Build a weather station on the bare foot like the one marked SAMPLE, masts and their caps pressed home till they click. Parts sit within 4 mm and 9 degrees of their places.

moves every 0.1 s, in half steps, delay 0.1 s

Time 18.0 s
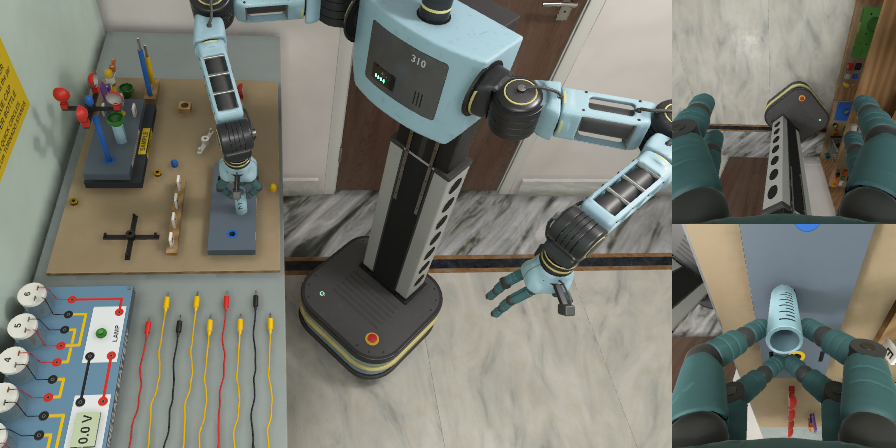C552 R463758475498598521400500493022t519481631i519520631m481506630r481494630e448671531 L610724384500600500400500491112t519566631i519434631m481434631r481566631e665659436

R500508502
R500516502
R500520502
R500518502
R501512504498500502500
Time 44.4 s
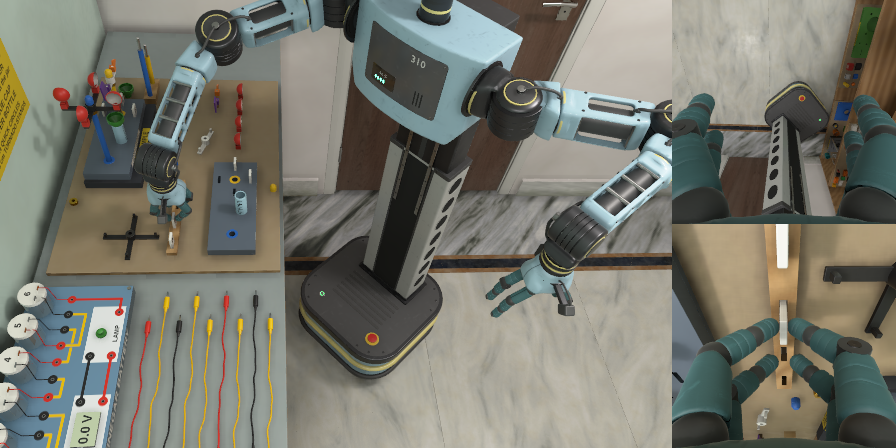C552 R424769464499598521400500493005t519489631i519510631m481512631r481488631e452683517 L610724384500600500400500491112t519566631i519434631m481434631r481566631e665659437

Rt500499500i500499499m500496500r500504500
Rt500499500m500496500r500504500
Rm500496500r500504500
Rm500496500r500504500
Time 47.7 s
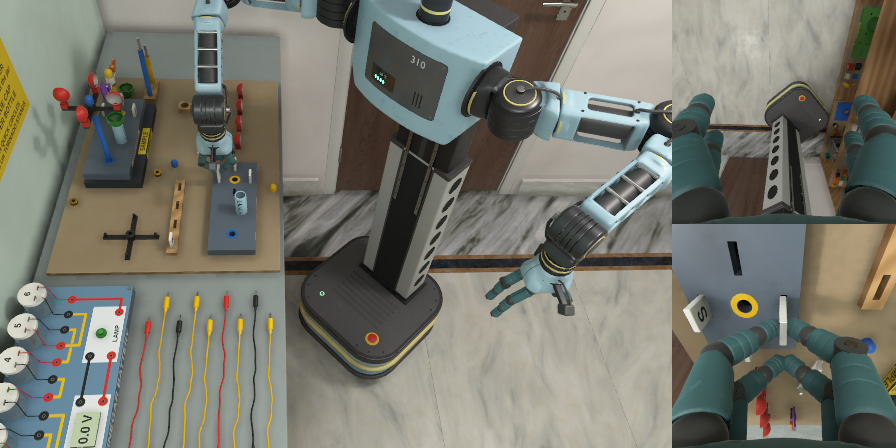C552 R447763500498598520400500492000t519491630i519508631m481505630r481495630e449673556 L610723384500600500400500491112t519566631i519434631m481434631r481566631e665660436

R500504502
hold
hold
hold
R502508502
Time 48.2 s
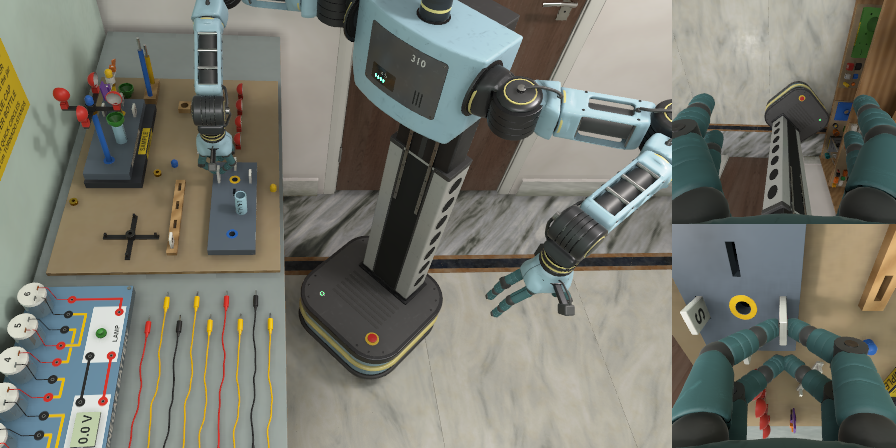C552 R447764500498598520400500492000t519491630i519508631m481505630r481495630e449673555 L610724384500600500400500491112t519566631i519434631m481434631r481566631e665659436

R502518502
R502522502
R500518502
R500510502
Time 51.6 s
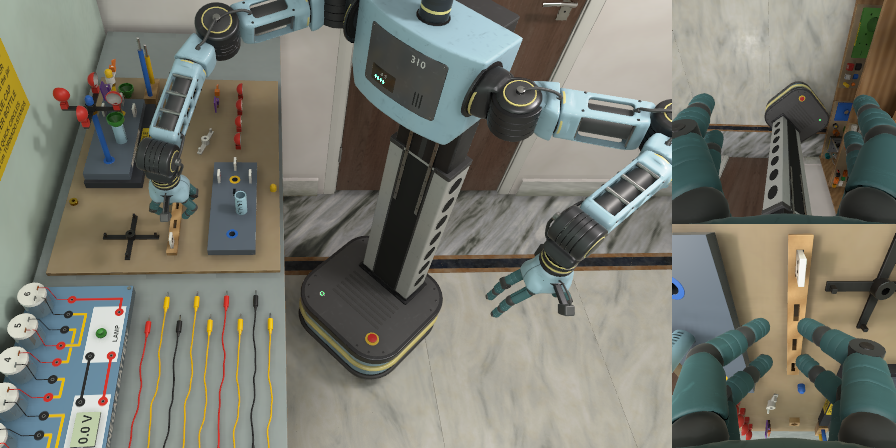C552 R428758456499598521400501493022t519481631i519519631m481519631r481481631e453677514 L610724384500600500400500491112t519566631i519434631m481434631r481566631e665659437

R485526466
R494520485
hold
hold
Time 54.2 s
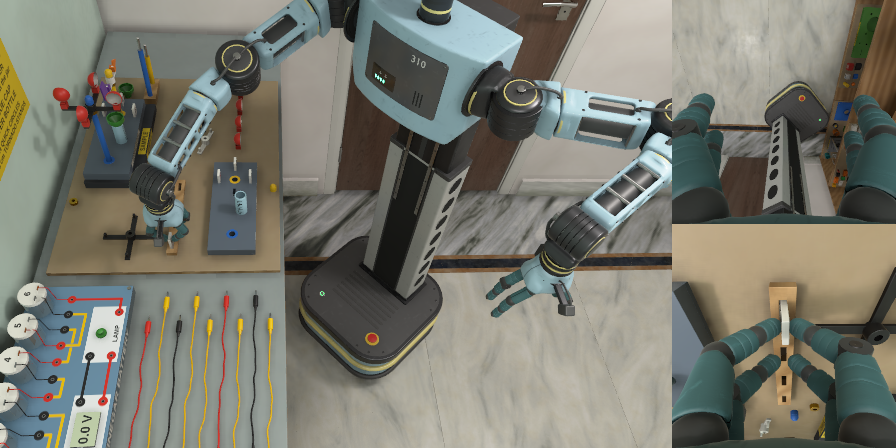C552 R425769449499598521400500493004t519491631i519511631m481510631r481490631e464687498 L610724384500600500400500491112t519566631i519434631m481434631r481566631e665659437

Rt500499499i500500499m500495500r500505500
Rt500505498i500493497m500496498r500504498
Rt500511496i500484494m500488494r500512494
Rt500516493i500477489m500481488r500519488
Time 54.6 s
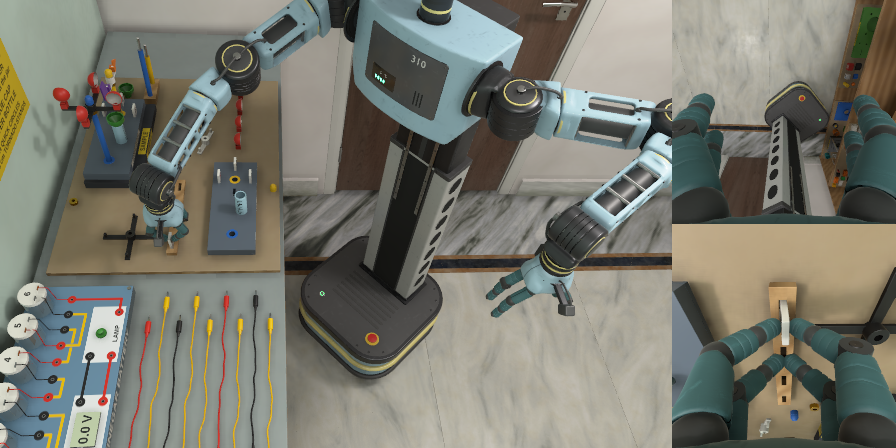C552 R425769449499598521400500493003t519491631i519511631m481507631r481493631e464687498 L610724384500600500400500491112t519566631i519434631m481434631r481566631e665659437

R501490504i500476488m500480488r500520488
R501476504m500481489
R505462509i500477488
R515450520
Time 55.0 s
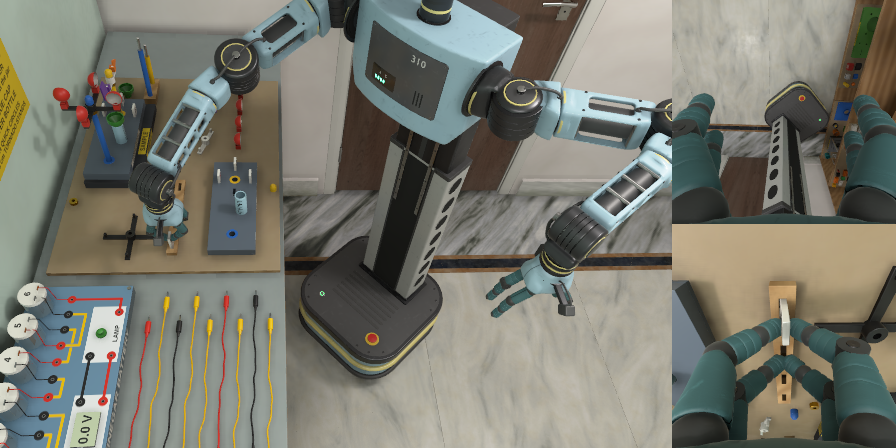C552 R425768449499598521400500493000t519493631i519509631m481505630r481495630e463686499 L610724384500600500400500491112t519566631i519434631m481434631r481566631e665659437

R532450544
R552456570
R569466589
R580474600
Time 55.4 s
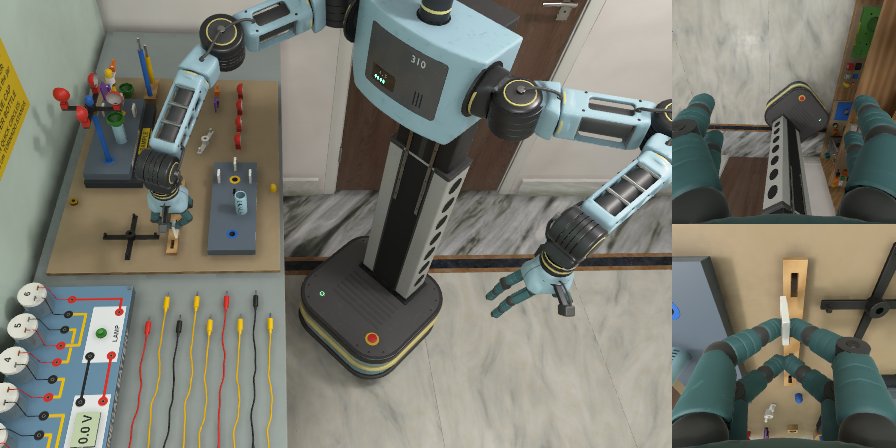C552 R429760455498598521400499493000t519493631i519509631m481505630r481495630e454678511 L610724384500600501400500491112t519566631i519434631m481434631r481566631e665659437

R585480603
R585484603
R583486602501500496500
R578490596
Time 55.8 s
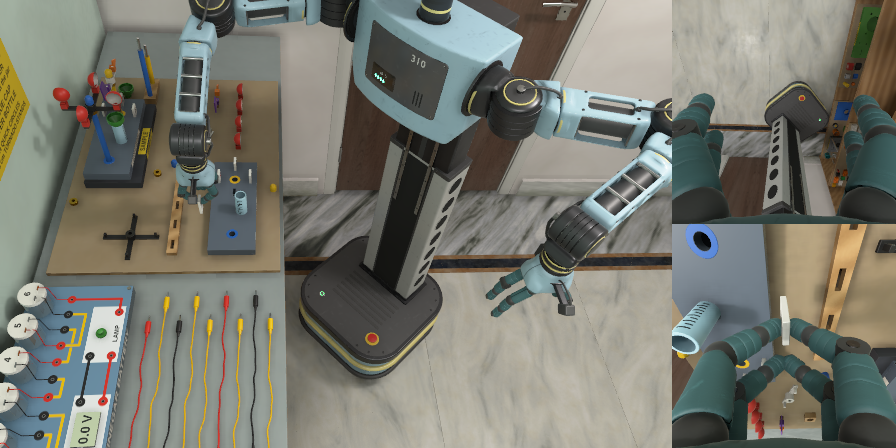C552 R442756471497598520400499493000t519493631i519509631m481505630r481495630e448672530 L610724384500600500400500491112t519566631i519434631m481434631r481566631e665659437

R568496586
R558508571e501498552
R542522553e502504530
R524530531e501508510
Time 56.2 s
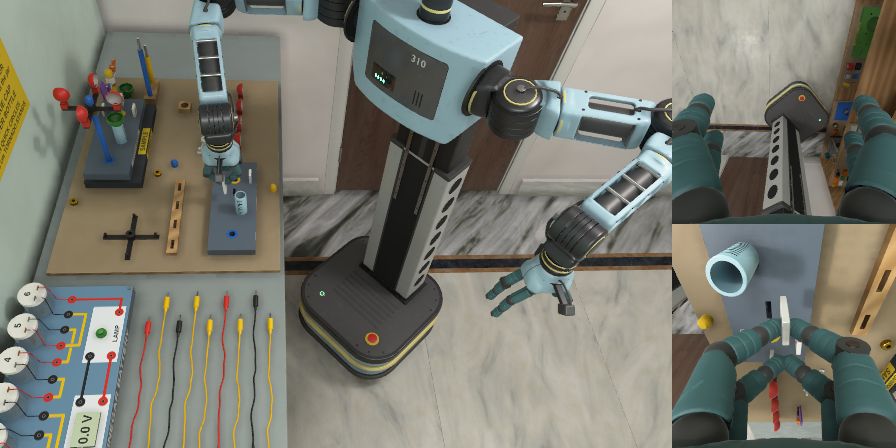C552 R454756485498598520400500493000t519493631i519509631m481505630r481495630e447671544 L610724384500600500400500491112t519566631i519434631m481434631r481566631e665659436

R512528516e500506500
R505518507e500504498
hold
R500502502
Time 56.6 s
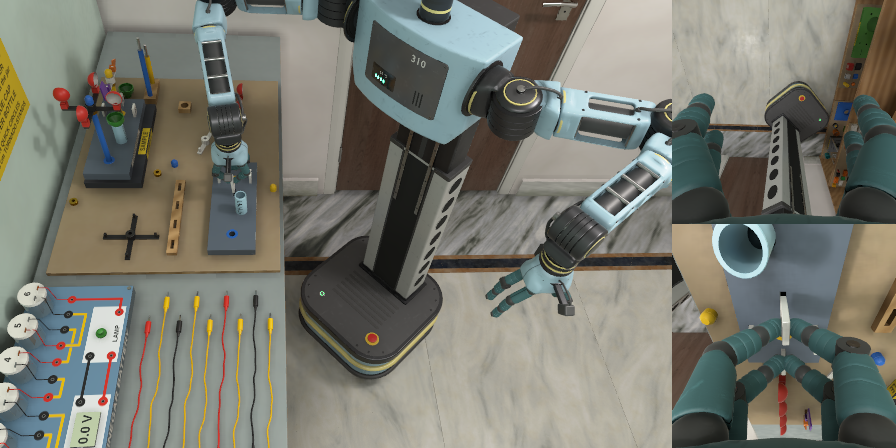C552 R457760489499598521400501493000t519493631i519509631m481505630r481495630e447672545 L610724384500600500400500491112t519566631i519434631m481434631r481566631e665659436

hold
hold
R503508504499500506500
R505514505500500512500
R507516505500500512500
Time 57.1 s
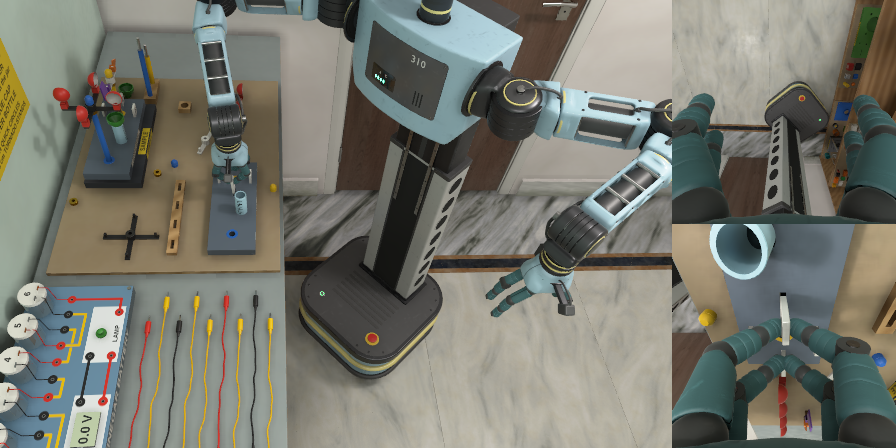C552 R457761489499598521400500493000t519493631i519509631m481505630r481495630e447672545 L610724384500600500400500491112t519566631i519434631m481434631r481566631e665659436

R505514505
R503510504
R500508502
hold
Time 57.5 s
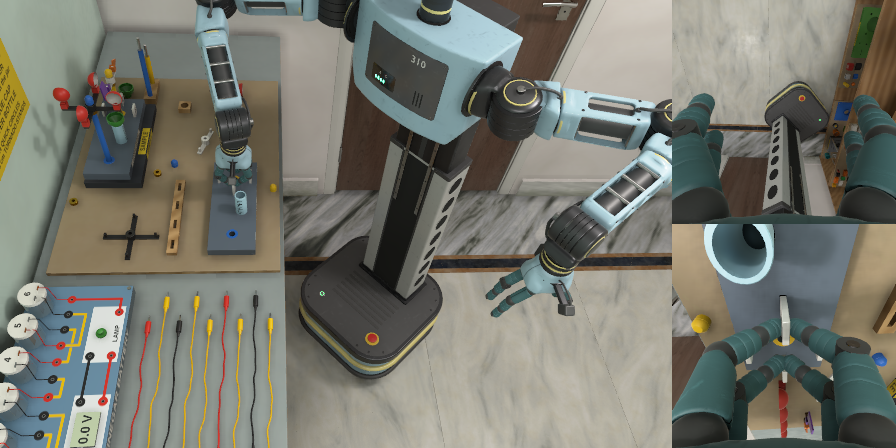C552 R458763490493598521400495493000t519493631i519509631m481505630r481495630e447673544 L610724384500600500400500491112t519566631i519434631m481434631r481566631e665659436

R500502502
hold
hold
R500508502
R500516502
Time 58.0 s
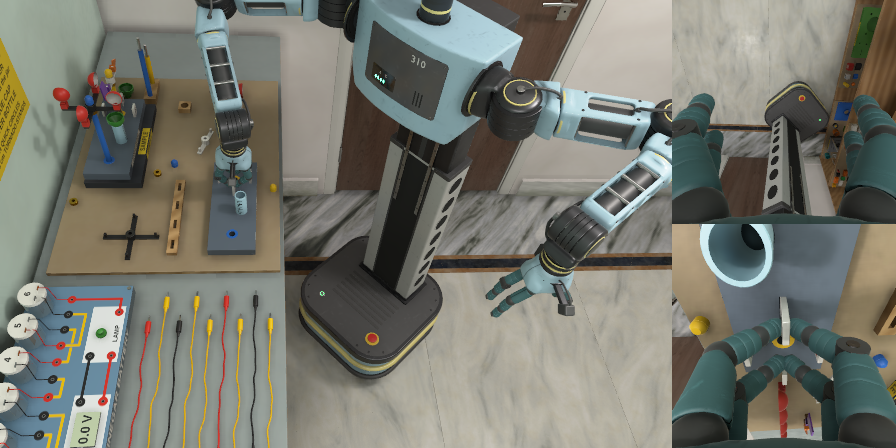C552 R458764490493598521400495493000t519493631i519509631m481505630r481495630e447673544 L610724384500600500400500491112t519566631i519434631m481434631r481566631e665659436

R500520502
R500516502
R500510502
hold
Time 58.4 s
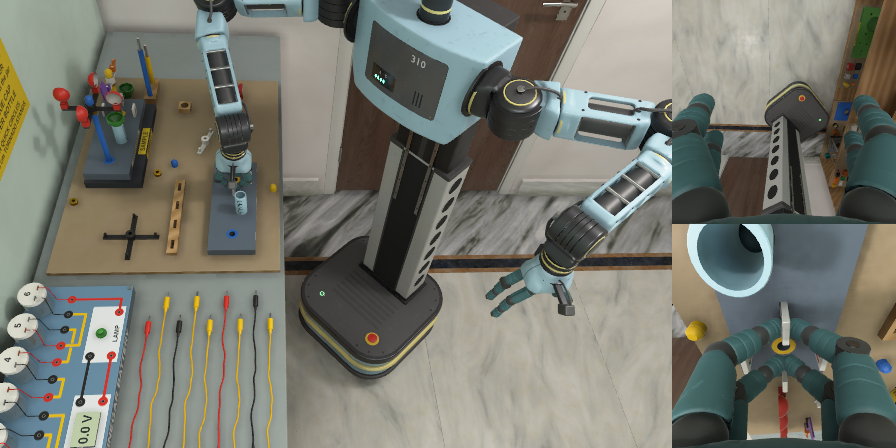C552 R458767490493598521400495493000t519493631i519509631m481505630r481495630e447675543 L610724384500600500400500491112t519566631i519434631m481434631r481566631e665659436

hold
hold
Rt500507497i500488495m500490495r500510495
Rt500499500i500499500m500501500r500501500
Rt500498500i500502500m500502500r500498500
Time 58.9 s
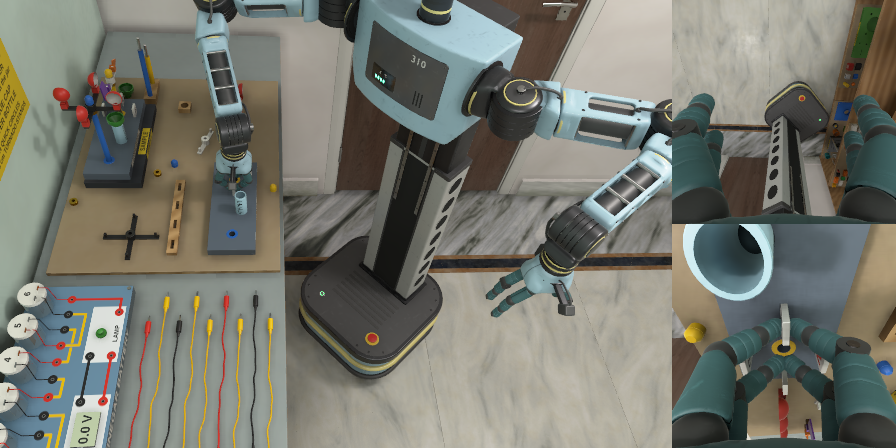C552 R458767490493598521400495493001t519493631i519510631m481506630r481495630e447675543 L610724384500600500400500491112t519566631i519434631m481434631r481566631e665659436

Rt500496500i500504500m500504500r500496500
Rt500490500i500510500m500510500r500489500
Rt500485500i500514499m500514500r500485500
Rt500489500i500509499
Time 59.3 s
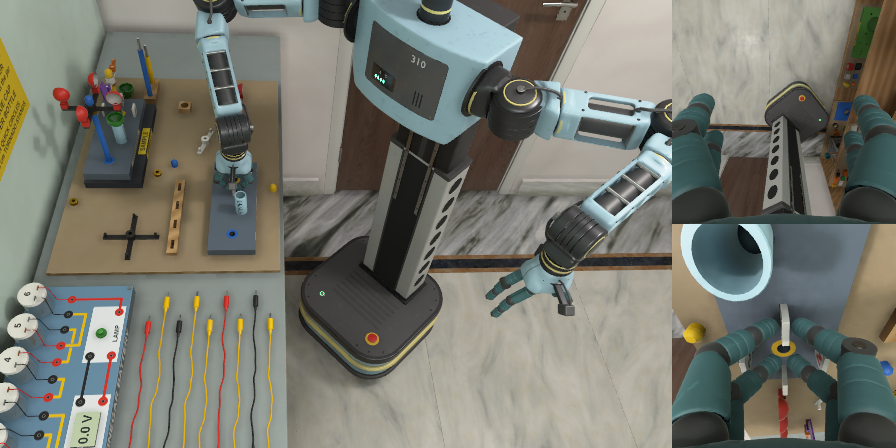C552 R458767490493598521400495493015t519485631i519516631m481513630r481488631e447675543 L610724384500600500400500491112t519566631i519434631m481434631r481566631e665659436

Rr500492500
Rt500499500i500501500
hold
Rm500501500
hold
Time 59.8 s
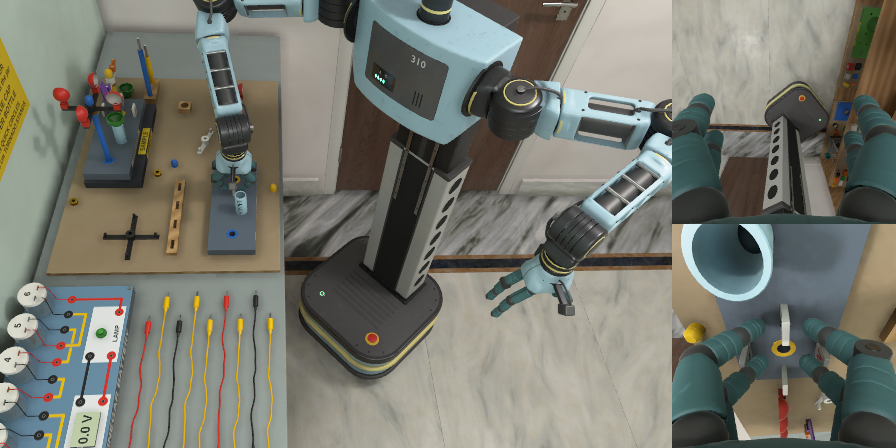C552 R458767490493598521400495493030t519477631i519523631m481522630r481477631e447675543 L610724384500600500400500491112t519566631i519434631m481434631r481566631e665659436

R500490502
R500476502
R499460506500504500500
R494446513500510500500
R480440531500518500500
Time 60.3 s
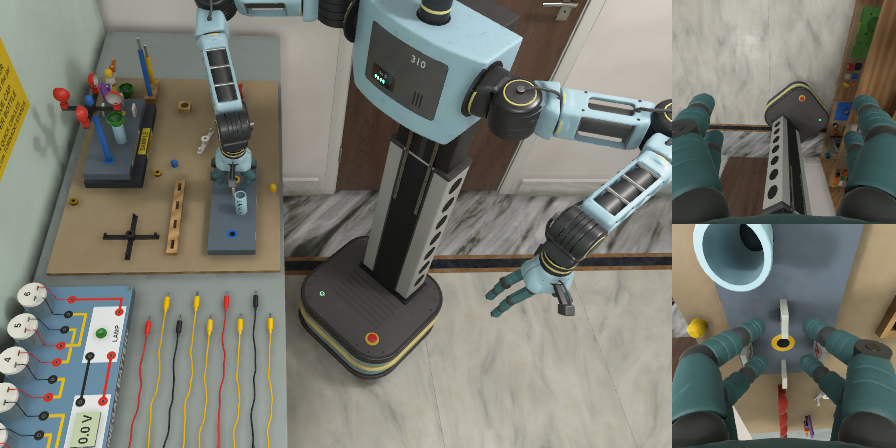C552 R458764490493598521400495494030t519477631i519523631m481523631r481477631e447674544 L610724384500600500400500491112t519566631i519434631m481434631r481566631e665659436

R461436554500528498500
R446440576502534498500
R436446590502538498500
R430450596502540498500
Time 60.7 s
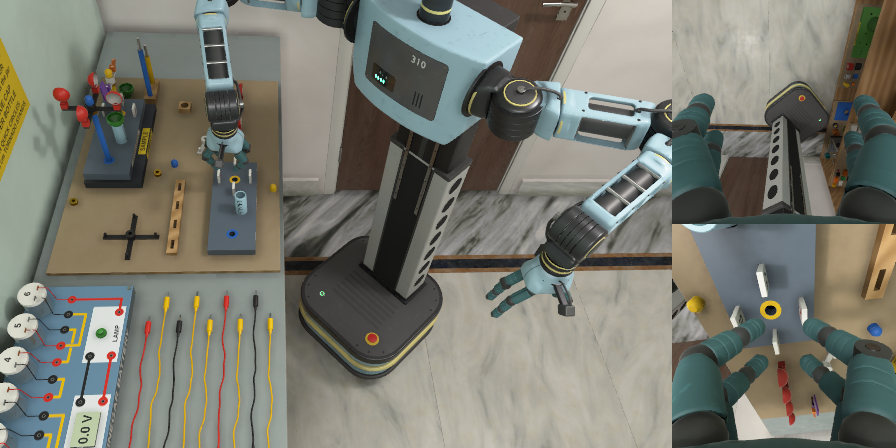C552 R452754497497598521400495507030t519477631i519523631m481523631r481477631e449670555 L610724384500600500400500491112t519566631i519434631m481434631r481566631e665659436

R429452599502540498500
R427452599502540500500
R429454599502540500500
R427454599502540500500
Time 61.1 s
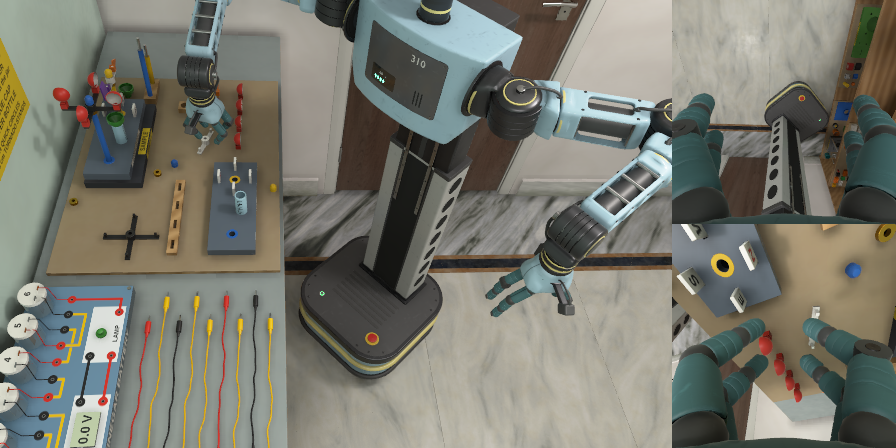C552 R441746513503598521405497530030t519477631i519523631m481523631r481477631e455669572 L610723384500600500400500491112t519566631i519434631m481434631r481566631e665659436

R427454599502540498500
R427454597502540498500
R427454597504540497500
R427454597504540499500
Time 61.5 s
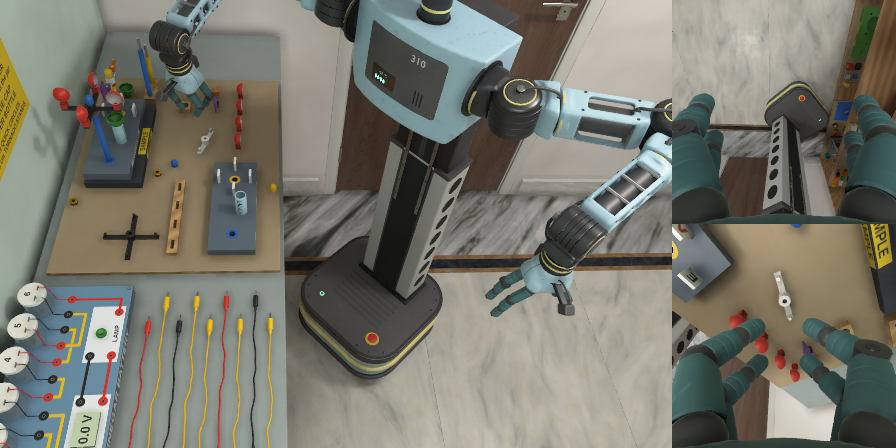C552 R428738529509598519414498551030t519477631i519523631m481523631r481477631e462670582 L610723384500600500400500491112t519566631i519434631m481434631r481566631e665659436

R427452597502542500500
R427452597502540500500
R427452597502540498500
R425452597502540500500
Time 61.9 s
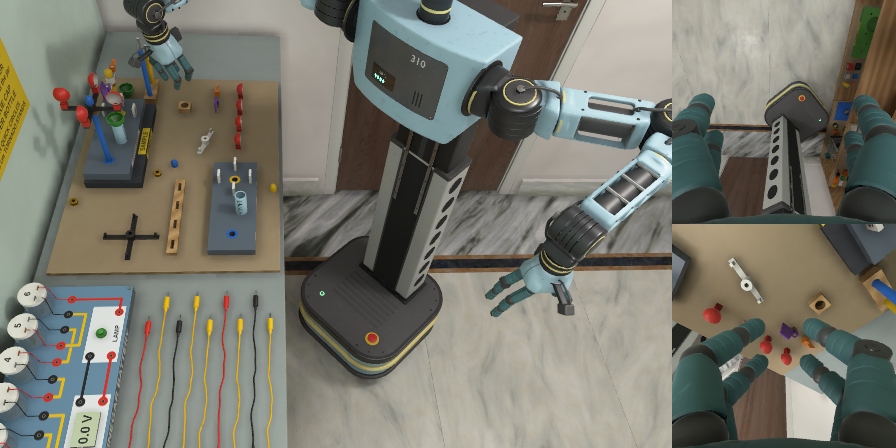C552 R416730545515597517429499570030t519477631i519523631m481523631r481477631e465670586 L609723384500600500400500491112t519566631i519434631m481434631r481566631e665659436

R424452595502540500500
R428454593502540500500
R431458588502538500500
R438464579502532500500
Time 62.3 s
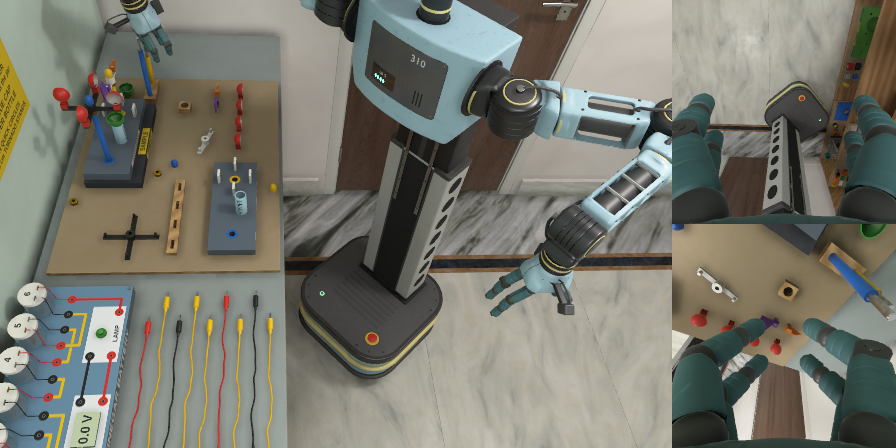C552 R404722560520597513447500585030t519477631i519523631m481523631r481477631e463669584 L609723384500600500400500491112t519566631i519434631m481434631r481566631e665659436

R445474568502528500500e465480450 Le498500500
R457488554502522500500
R469502539502518502500
R481508525502512502500
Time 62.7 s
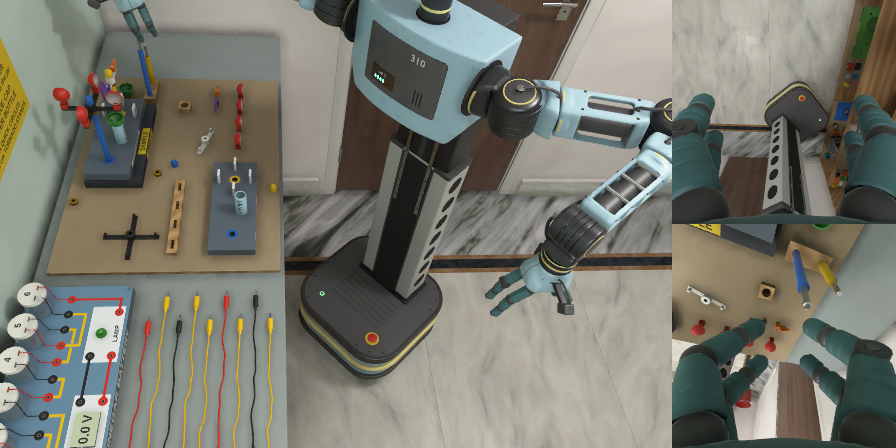C552 R394718572523597508462501593030t519477631i519523631m481523631r481477631e457666576 L609723384500600500400500491112t519566631i519434631m481434631r481566631e665659436

R490508514
hold
hold
hold
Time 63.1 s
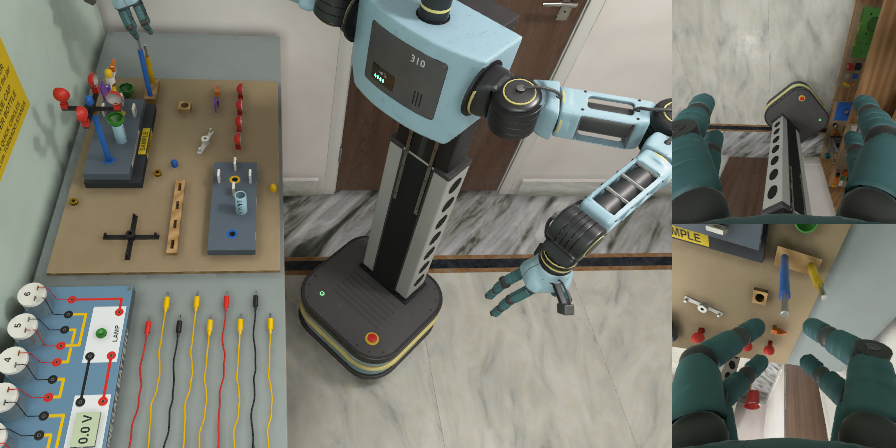C552 R391719575524597507467501595030t519477631i519523631m481523631r481477631e455666572 L609723384500600500400500491112t519566631i519434631m481434631r481566631e665659436

hold
hold
hold
R504498499
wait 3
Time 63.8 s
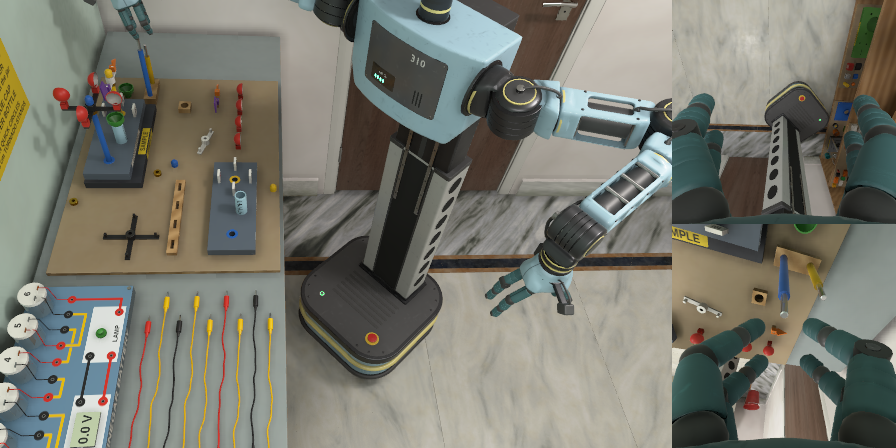C552 R391719575523597508467500595030t519477631i519523631m481523631r481477631e455666572 L609723384500600500400500491112t519566631i519434631m481434631r481566631e665659436

R506524503
R508554503
R509584505
R506600503500502502500
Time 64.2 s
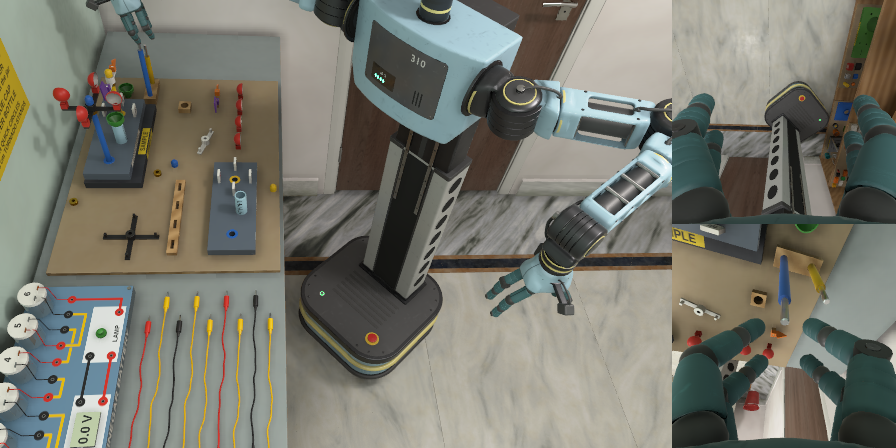C552 R392724575523597508467500594030t519477631i519523631m481523631r481477631e455667573 L609723384500600500400500491112t519566631i519434631m481434631r481566631e665659436

R505598503
R502588502
R502568502
R502550500
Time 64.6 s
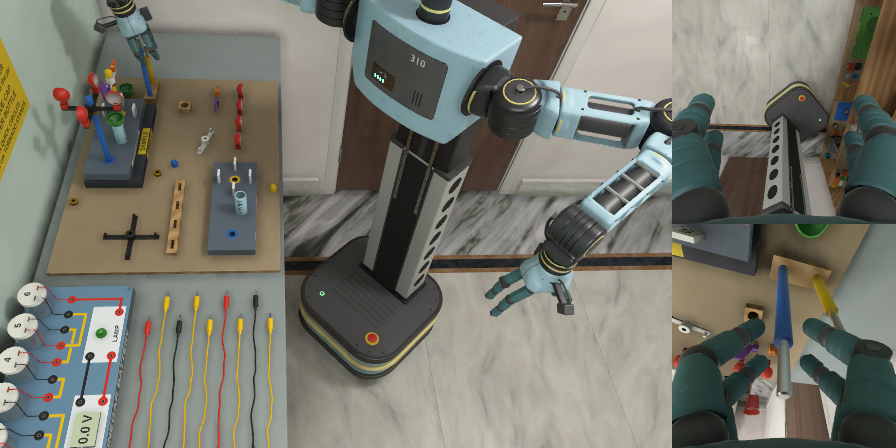C552 R393741576523597508468500595030t519477631i519523631m481523631r481477631e455671572 L609723384500600500400500491112t519566631i519434631m481434631r481566631e665659436

R502528500
R502512500
hold
hold
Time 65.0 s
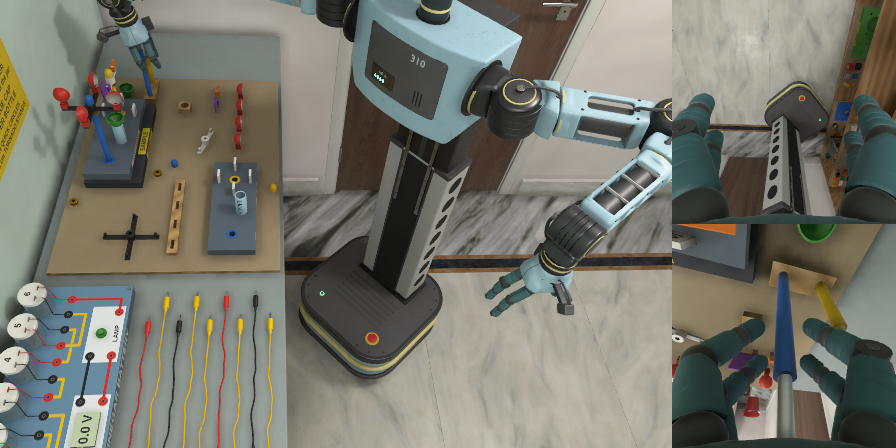C552 R393746576523597508468500595030t519477631i519523631m481523631r481477631e454673570 L609723384500600500400500491112t519566631i519434631m481434631r481566631e665659436

hold
Rt500505500i500496500m500496500r500504500
hold
Rt500505500i500496500r500504500
Rt500505500i500496500m500496500r500504500
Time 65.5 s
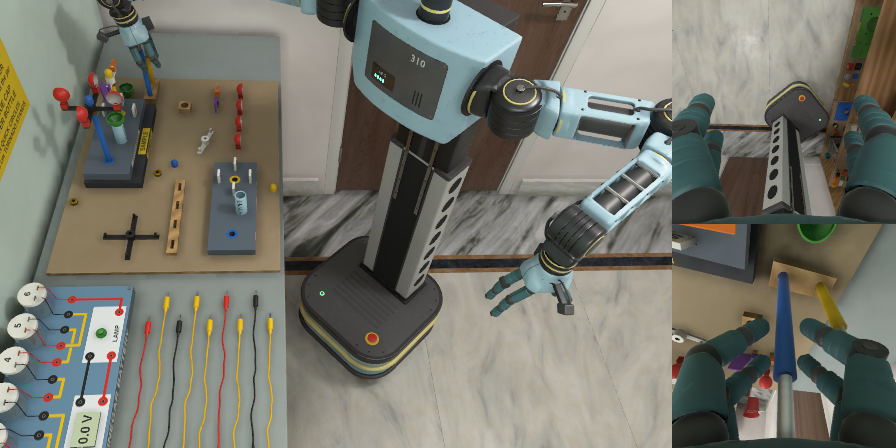C552 R392746576523597508468500595023t519481631i519520631m481520630r481480631e454673570 L609723384500600500400500491112t519566631i519434631m481434631r481566631e665659436

Rt500505500i500496500r500504500
Rt500505500i500496500m500497500r500504500
Rt500505500i500496500m500496500r500504500
Rt500505500i500496500r500504500
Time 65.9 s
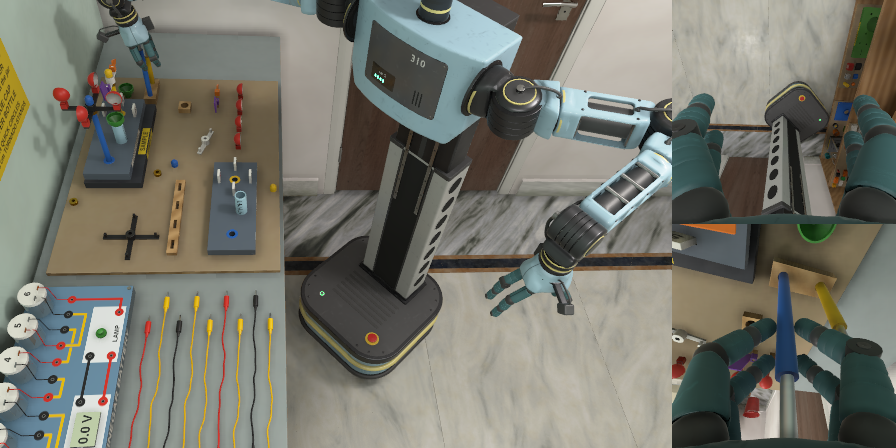C552 R392746576523597508468500595013t519487631i519516631m481516630r481484631e454673570 L609723384500600500400500491112t519566631i519434631m481434631r481566631e665659436

Rt499500500i500501500m500497500r500504500
Rt500499500m500497501r500504501
Rm500497501r500504501
Rm500496500r500505500
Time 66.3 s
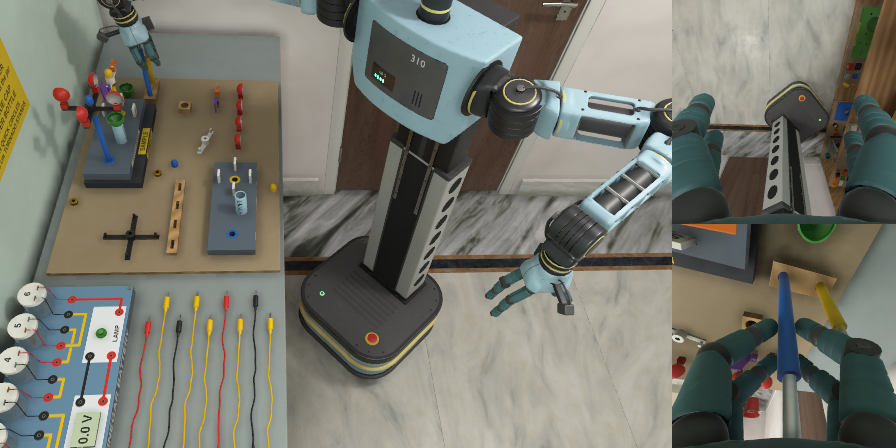C552 R392746576523597508468500595013t518488631i519517631m481513631r481489631e454673570 L609723384500600500400500491112t519566631i519434631m481434631r481566631e665659436

Rm500495500r500506500
Rm500495500
Rm500495500
Rt500503499i500497499m500497499r500503498
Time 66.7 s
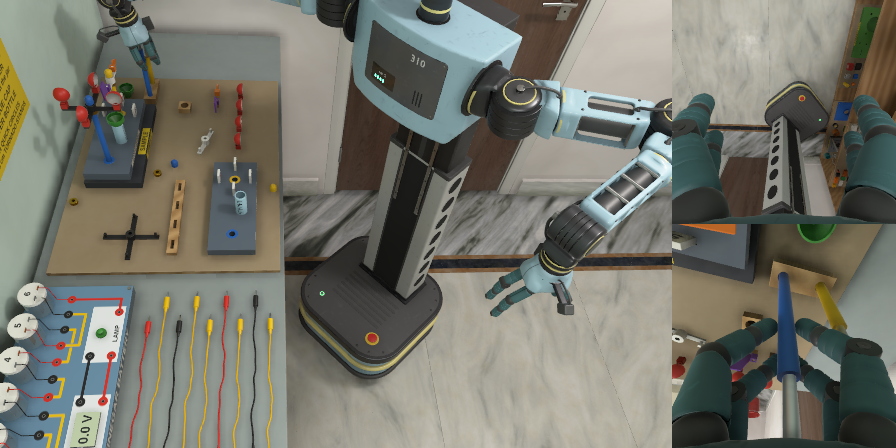C552 R392746576523597508468500595013t519487631i519517631m481508631r481494632e454673570 L609723384500600500400500491112t519566631i519434631m481434631r481566631e665659436

Rt500507497i500491497m500493496r500509495
Rt500505500i500496500m500497499r500502499
Rt500502499i500497499m500495498r500505498
Rt500504498i500492497m500490496r500510496
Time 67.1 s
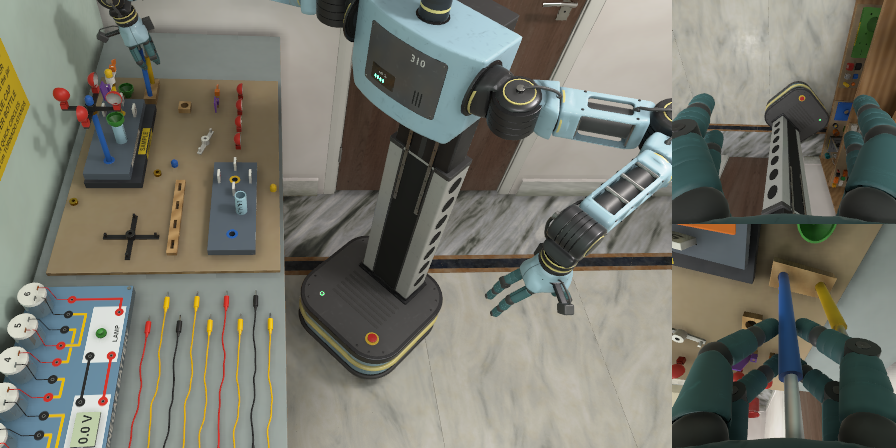C552 R392746576523597508468500595010t519490631i519516631m481507631r481494631e454673570 L609723384500600500400500491112t519566631i519434631m481434631r481566631e665659436

Rt500507496i500486494m500486493r500514493
Ri500487495
R502490502
R502474502
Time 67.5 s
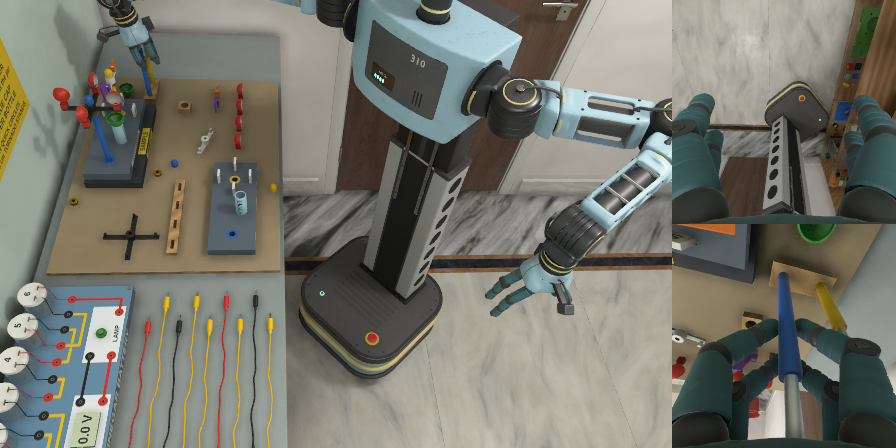C552 R392746576523597508468500595009t519490630i519515630m481506631r481495631e454673570 L609723384500600500400500491112t519566631i519434631m481434631r481566631e665659436

R504456499500502500500
R505444495500506500500
R515440480500516500500
R530446452500530500500
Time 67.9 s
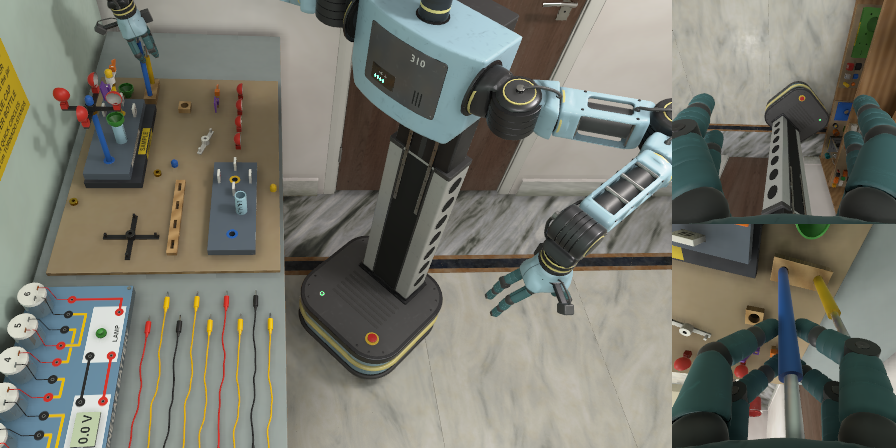C552 R393739575523597507470500595009t519490630i519515630m481506631r481495631e455671572 L609723384500600500400500491112t519566631i519434631m481434631r481566631e665659436

R543458428500540500500
R553472412500546500500
R556484406500550500500
R557490401498550500500
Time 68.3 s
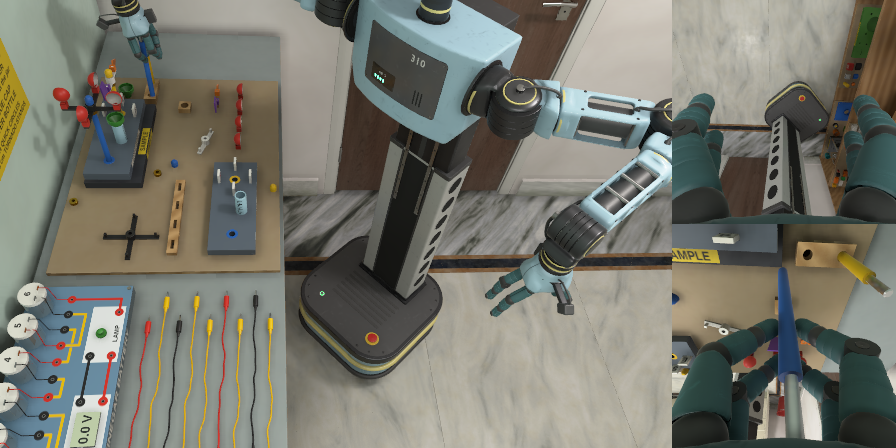C552 R399732563523597503492499600009t519490630i519515630m481506631r481495631e459669579 L609723384500600500400500491112t519566631i519434631m481434631r481566631e665659436

R557494401498550498500
R557494401498550498500
R557496401498552498500
R555496402498552498500
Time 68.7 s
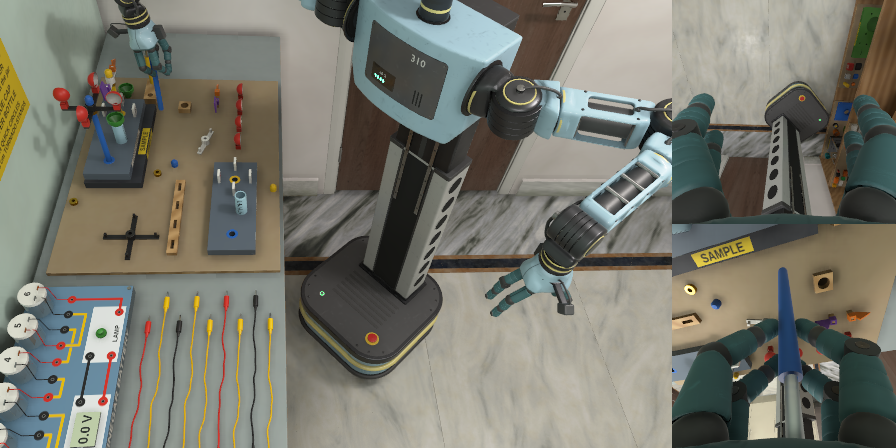C552 R408731547523597496520499598009t519490630i519515630m481506631r481495631e463670584 L609723384500600500400500491112t519566631i519434631m481434631r481566631e665659436

R555496402498552498500
R555496400498550498500
R555496402498550498500
R553494402498550500500
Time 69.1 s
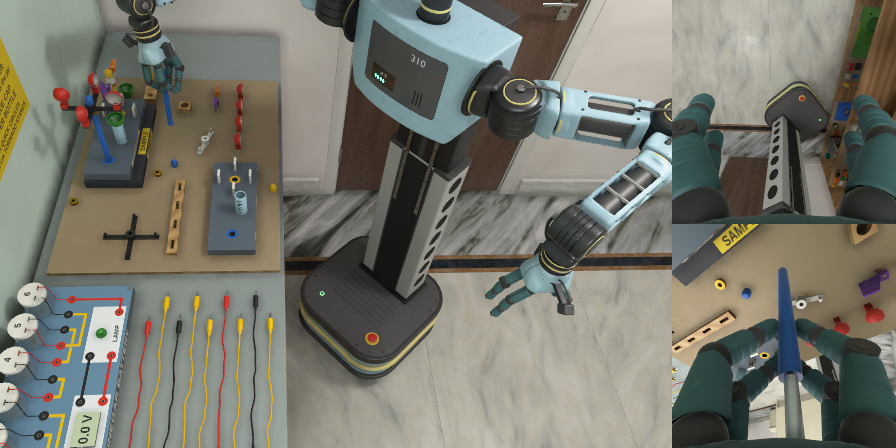C552 R417731530520597490548499588009t519490630i519515630m481506631r481495631e464670585 L609723384500600500400500491112t519566631i519434631m481434631r481566631e665659436

R553494402498550500500
R553496402498550498500
R553496402498550498500
R551496402500552498500
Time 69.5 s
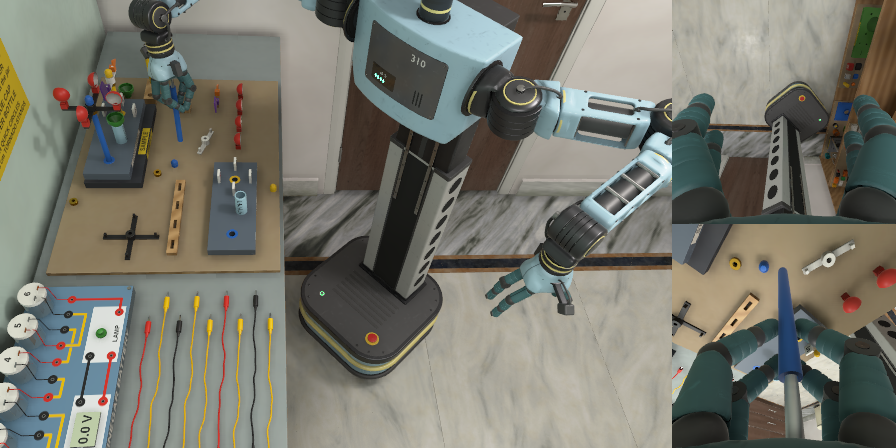C552 R425730513516597484571500570009t519490630i519515630m481506631r481495631e462669583 L610723384500600500400500491112t519566631i519434631m481434631r481566631e665659436

R551496404500550498500e478490469 Le498500500
R551496404498550498500
R550494406498550500500
R550494406498550500500
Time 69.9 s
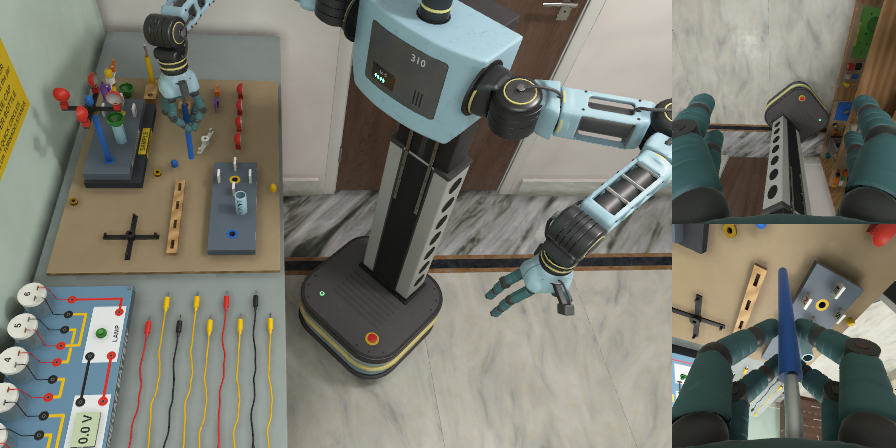C552 R433729497511597480588499547009t519490630i519515630m481506631r481495631e458668578 L609724384500600500400500491112t519566631i519434631m481434631r481566631e665659436

R550494408500550500500
R552494408498550500500e471484435
R550494408498550500500e470482431
R550494408498550500500e472480425
